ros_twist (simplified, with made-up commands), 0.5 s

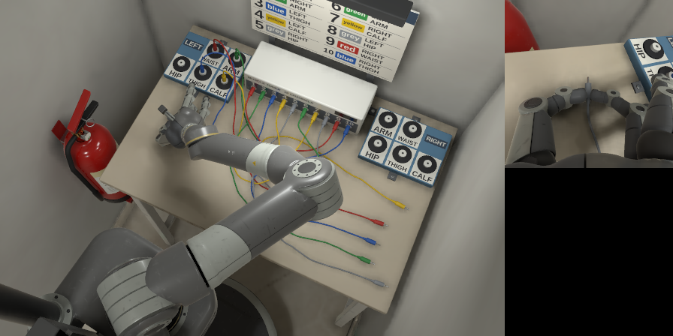R 529 340 10, 27 66 -70, 96 -21 17, 4, tips 0 -15 158, 30 112 167, 0 12 160, -30 114 165. Base. Camera 61 -271 1470, 29 21 -93, 52 -85 -3

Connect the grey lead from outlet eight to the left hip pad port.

twist: {linear: {x: 0.004, y: 0.002, z: 0.074}, angular: {x: -0.04, y: -0.04, z: 0.03}}
gripper: {position: 0.000}
thumb: {thumb_x: 0.000, thumb_y: 0.005, thumb_z: -0.003}
index: {index_x: 0.000, index_y: -0.022, index_z: 0.011}
middle: {middle_x: 0.000, middle_y: -0.007, middle_z: -0.005}
ring: {ring_x: 0.000, ring_y: -0.014, ring_z: 0.008}
cmd_vel: {linear: {x: 0.000, y: 0.000}, angular: {z: 0.000}}
